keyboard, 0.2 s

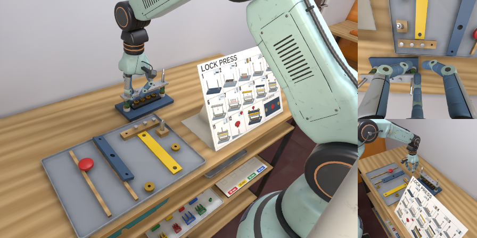R -105 460 671, 0 100 0, -98 0 -21, 24, tips 0 -20 147, 18 10 146, -17 10 146. Base. Camera 612, 6 64 77, 100 -9 0

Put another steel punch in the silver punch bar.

> d3 f29 s22 x1
